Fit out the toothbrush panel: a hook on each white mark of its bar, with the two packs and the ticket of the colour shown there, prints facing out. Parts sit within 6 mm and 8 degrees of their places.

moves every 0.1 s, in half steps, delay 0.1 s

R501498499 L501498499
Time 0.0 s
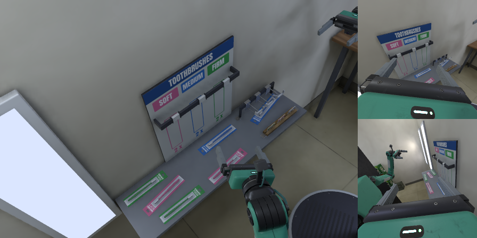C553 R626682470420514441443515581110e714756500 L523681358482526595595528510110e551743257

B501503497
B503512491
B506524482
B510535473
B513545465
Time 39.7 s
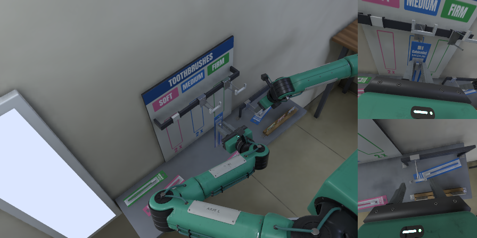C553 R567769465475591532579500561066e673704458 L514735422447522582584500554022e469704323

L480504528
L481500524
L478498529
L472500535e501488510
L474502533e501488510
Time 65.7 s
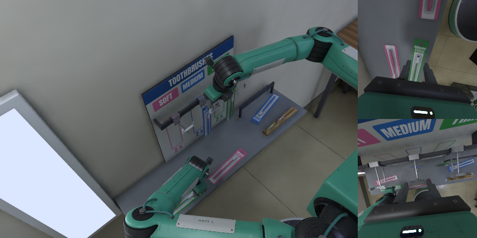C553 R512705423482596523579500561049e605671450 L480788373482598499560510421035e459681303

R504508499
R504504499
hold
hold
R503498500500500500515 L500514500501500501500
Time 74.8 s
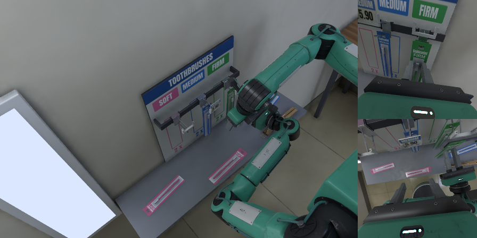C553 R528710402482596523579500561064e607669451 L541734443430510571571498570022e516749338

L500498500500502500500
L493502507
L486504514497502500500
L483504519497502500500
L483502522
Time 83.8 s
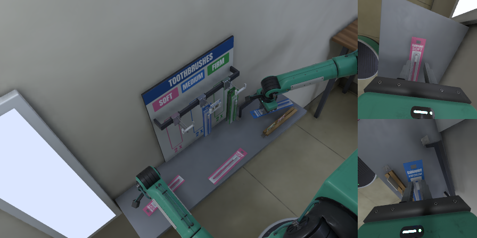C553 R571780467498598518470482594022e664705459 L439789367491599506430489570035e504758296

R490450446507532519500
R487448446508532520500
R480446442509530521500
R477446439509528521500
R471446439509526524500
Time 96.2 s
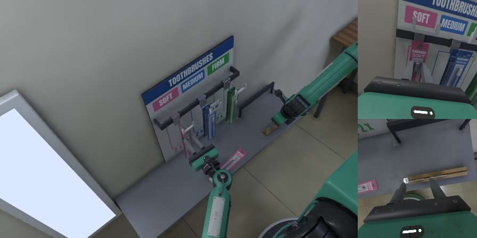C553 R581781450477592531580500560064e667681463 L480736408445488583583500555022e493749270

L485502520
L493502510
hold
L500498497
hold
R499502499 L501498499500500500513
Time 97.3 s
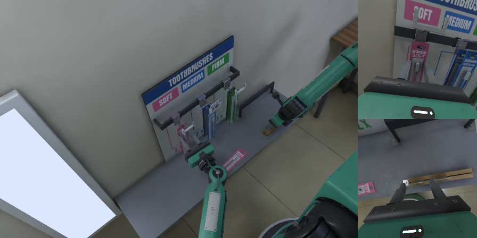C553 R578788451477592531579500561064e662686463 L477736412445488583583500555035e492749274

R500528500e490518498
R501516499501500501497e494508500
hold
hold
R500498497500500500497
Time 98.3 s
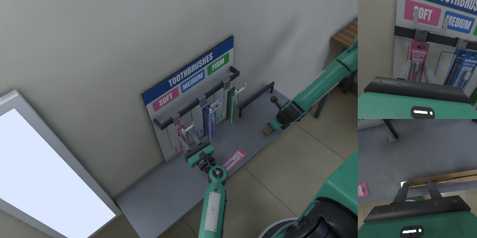C553 R578793452476592531579500561052e661688463 L477736412445488583583500555035e492749274

R501498499500500500497
hold
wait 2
R500478497 L515500480
R501458496 L528504462499502501500
R500442494 L533508457497504506500
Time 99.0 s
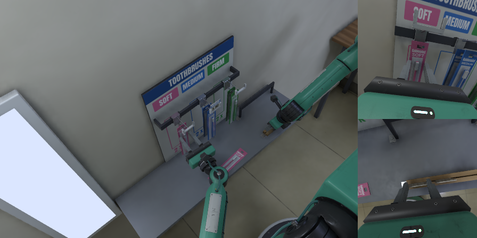C553 R578791452476592531579500561049e662687463 L479737410446488583584500555035e493749273

R499432493e511460503 L533510462493508510500
R492418491e507446504 L529512472488514517500
R485406490499502499500e501442504 L526516478485518522500
R478400485e496446501 L526518481484522524500
R473398481e493444501 L529518481483524525500
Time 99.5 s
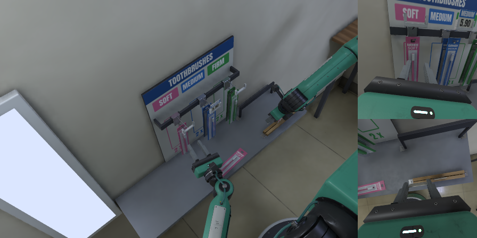C553 R576770450477592530580500560049e665676464 L487741402457490590588517544035e490744263

R471398478499500501500e484442498 L531516484485526525500
R469402477 L534518484487528524500
R468402478499500499500 L534520487487530521500
R465404478 L536522491487530521500
R461404479e469446494 L535524494488530520500
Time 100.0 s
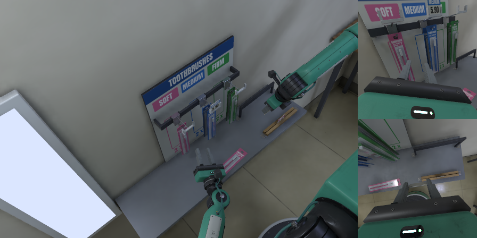C553 R568744444477593529580500561049e662662463 L496746398482496598590540518035e484734255

R458404482e466444491 L537524495488532517500
R454404486e465448489 L538530499487534515500
R451408489e465454489 L537534504484534515500
R445412495e456456486 L535536508481532512500
R441414502e452458485 L535540511479530509500
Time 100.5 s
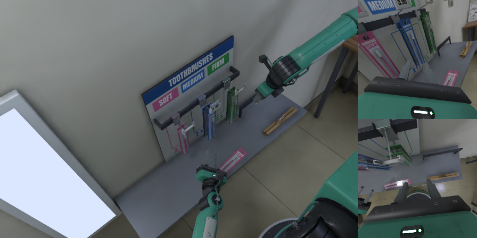C553 R556719439477593529579500561049e653648460 L505754399511508599583554486035e482731254

R439424509 L532546516477528508500e489502535
R439432514 L527552519474528508500e489506544
R450448515 L524558522470522506500e488506551
R467466512 L522554523466518505500
R484484507 L519554526463514505500
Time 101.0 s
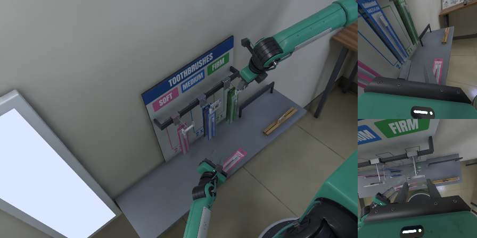C553 R540701442478593529579500561049e640639456 L512770405533535587572550452035e478731267

R497494503 L516552526463510505500
L516546526463506505500
R504498499 L516542526462502506500
L518538524463498508500
L518534522463496508500
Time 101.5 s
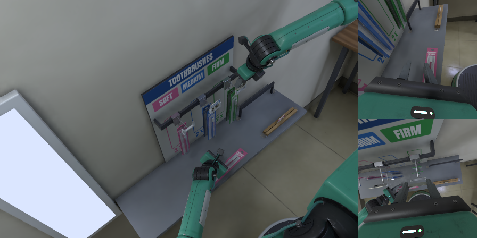C553 R539700442477593529579500561049e640638456 L515781411535561571568535436035e478734280

L522528517462496509500
L525522515463496511500
L531514509466496513500
L537510504466496516500
L541504497467498518500
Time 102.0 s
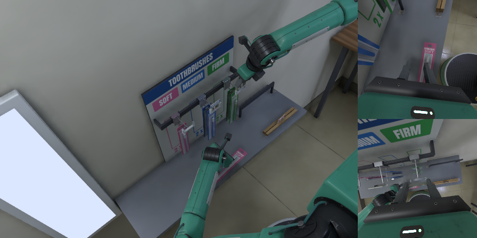C553 R539701442477593529579500561049e640638456 L522788415526584547569518430035e480736298

L540500489470500518500
L533496488477502514500
L524494488484502510500
L513496490491502505500
L504498496
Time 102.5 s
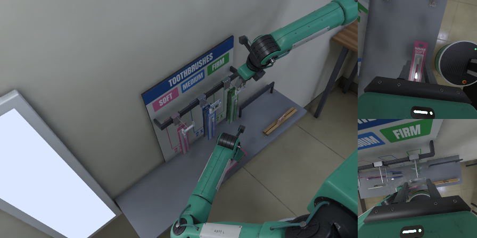C553 R539701442477593529579500561049e640638456 L530788413516595528567510426035e483735313

hold
hold
R496502507497500500500
R493506515
R494508511499500499500
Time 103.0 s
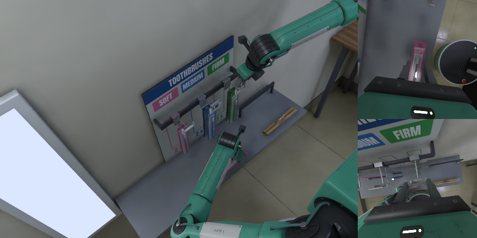C553 R539701443477593528579501561049e640639456 L530788413516595527567510426035e483735314

R500508503
R500510497 L501498499
R501514496
R501516499
R501516499
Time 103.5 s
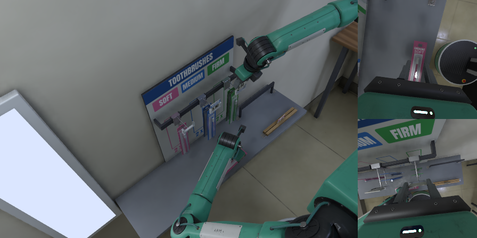C553 R538704444478594527579501561049e639641457 L530788413516595527567510426035e483735314

R501512499
R501508499
hold
hold
hold
R501498499500500500515 L506512503501500501500
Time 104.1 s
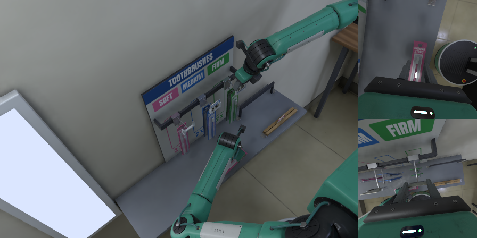C553 R538707445478594527579501561049e638642457 L530788414516595527567510426035e483735314

L510528507
L510536507501500501500
L508534509504500501497
L507530504
R501498496 L503526500500500500497
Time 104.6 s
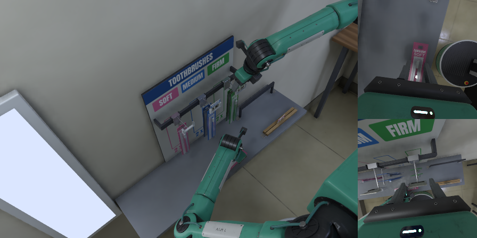C553 R538707445478594527579501561064e638642457 L532795416515595529566512426033e485737315

L501514499
hold
hold
L500498500501500501497
hold
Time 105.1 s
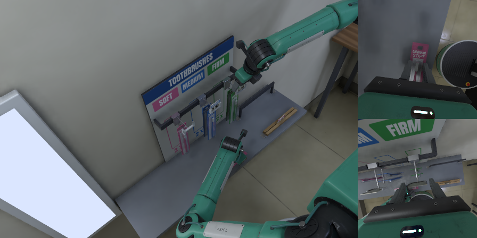C553 R538707445478594527579501561064e638642457 L532799416515595529566512426030e487739315

L501498499500500500497
hold
L501498499500500500497
hold
hold
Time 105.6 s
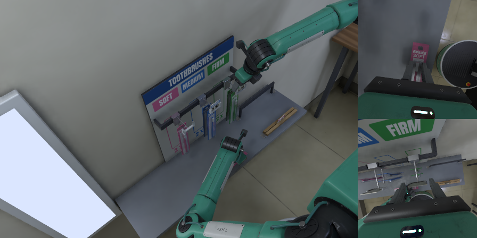C553 R538707445478594527579501561064e638642457 L532799416515595529566512426022e487739315

L500498497500500500497
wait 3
Le493486510
Le481468518
Le473456524
Le473452526
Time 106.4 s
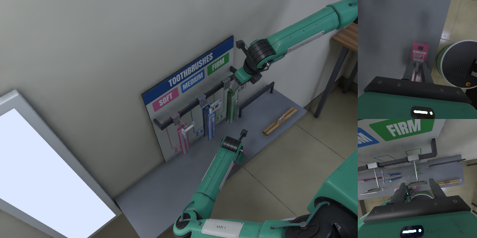C553 R538707445478594527579501561064e638642457 L532799416514595529566512426022e485736316

Le475452526
R504482493 L499486499501500499500e480462517
R510462487 L499470499503500497500e483474502
R516442482 L497454500511502492500
R520434478 L491446503522504485500
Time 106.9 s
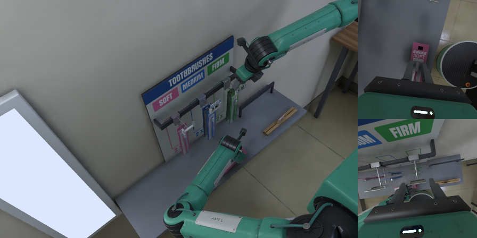C553 R539702443478594527579501561064e639641457 L532795416516594531566513426022e478725320

R543438478 L489444503527506482500
R573446480499500499500e564476497 L486442503530506482500
R596474488e585490502 L486440503533504482500
R605506496e595512506 L489442500534504484500
R602540505e592532509 L490444498536504485500
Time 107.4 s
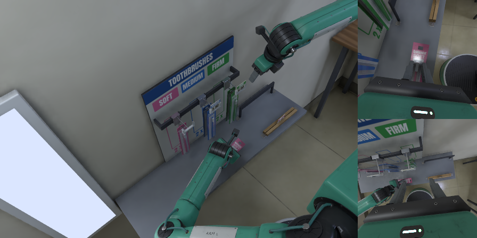C553 R556691439478594527579501561064e653634456 L528780417531579553566523428022e472722306

R592562512e582542507 L487444496536502485500
R576578516 L486446494536500485500
R566586517 L486450491537498487500
R555592517499500499500 L485452490537496489500
R546596519e537550504 L482456487536494488500
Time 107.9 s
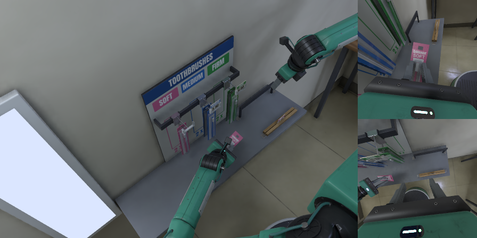C553 R577710444478594527579501561064e675646458 L524766416539553575569537438022e469721290

R539600521e528548503 L478458485536492488500
R532600522e524550505 L478462485536490491500
R529604522e515552505 L476464484536488491500
R526604522e513550504 L475468483533484491500
R524602519e504546504 L472472482533482491500
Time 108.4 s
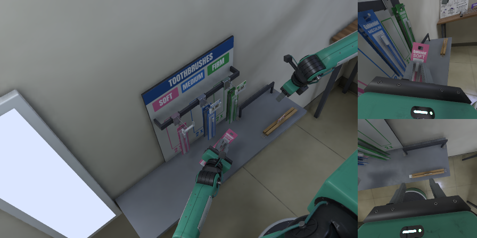C553 R586740452479594527579501561064e684662459 L517755412533520592578549461022e472724273

R524604519501500499500 L469474480533480491500
R522604520 L468476481531478492500
R522606520e494548503 L465480481528476492500e556562457
R521600519e493542504 L465482481526474492500e560564462
R522596517e491542503 L464482479524472491500e559558469
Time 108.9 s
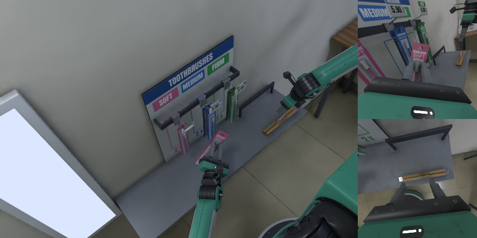C553 R591765457480594527580500561064e684672460 L508750407517495598586550488022e482735263

R521580513e493536501 L462482481524470491500e560554476
R515556507 L464484482524470491500e563552484
R508530503 L465484484521470491500e565552490
L468484484520470489500e568550496
R500500500 L469482485520468486500e572552503
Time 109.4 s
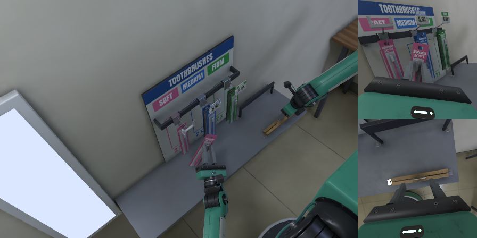C553 R594782460479594527580500560064e683680460 L499746402489474596588542521022e498748257

L469482488520468486500e572552511
R501498499 L473480492517470486500
L475478494516470485500
L476476495516470479500
L480476497516472479500
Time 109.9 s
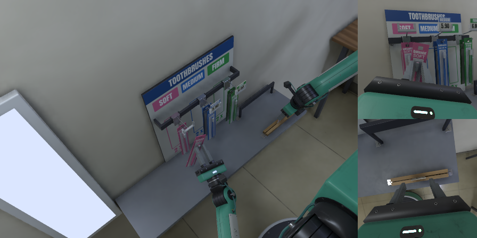C553 R594782460479594527580500560064e683680460 L491742400459463584583524551022e517761259

L483476500515474478500
L484474504515476478500
L489478503512482480500
L493484501507488485500
L496490499504492490500
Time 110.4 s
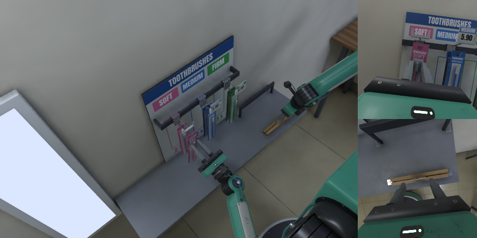C553 R594782460479594527580500560064e683680460 L487736400436464568572501569022e539771272

hold
hold
hold
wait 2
R499498496
hold
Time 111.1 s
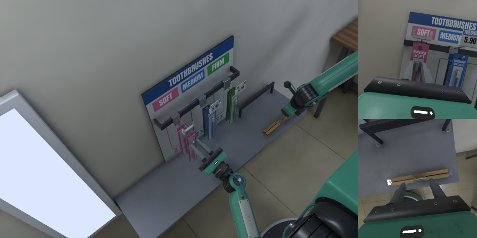C553 R594782460479594527580500560064e683680460 L486736400434465566571499570022e541772274

hold
hold
L493498504500502500500
L486500514
L481500518500502497500
L481502521
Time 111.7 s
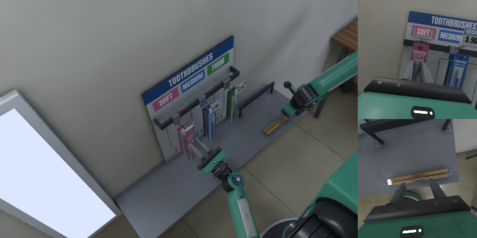C553 R594781460479594527580500560064e683680460 L485736402435465567572499570022e539772275

L483502519
L484504518
L490502510
L497500503
hold
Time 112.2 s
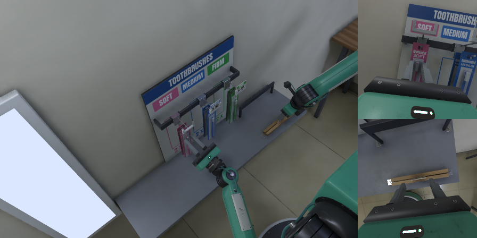C553 R594782460479594527580500560064e683680460 L481737407434466567572498569022e537772280

hold
hold
hold
R497514506503498503500 L500498497501500501513
R494530514507498504500
R496538513507500504500 L500498497500500500500
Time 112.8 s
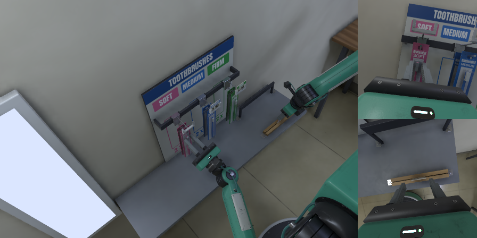C553 R594783461478594528579500561064e683681460 L481737407435465567572498569030e536772280

R496538510504500504497
R497534506
R499526501501500501497
R500512497
R500502497
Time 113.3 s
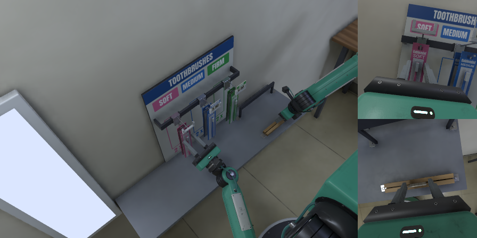C553 R593793463476592531579501561058e681688460 L481737407435465567572498569035e536772280

hold
R500498497501500499497
hold
R500498497500500500497
Re491494503
